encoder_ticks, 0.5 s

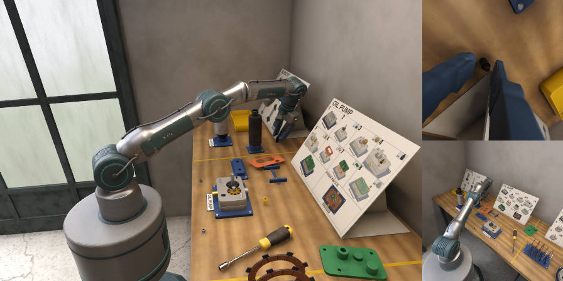R joints -13 64 31 19 89 -15, 736 253 46, -15 31 -94, -44 83 34, 25. Torso joints 32. Base. Camera 236 -830 569, 15 90 -42, 98 -20 -7
1895,2778,2403,2269,3060,1874,25,32,0,0,2048

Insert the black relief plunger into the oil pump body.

1891,2754,2489,2271,3000,1857,25,32,0,0,2048
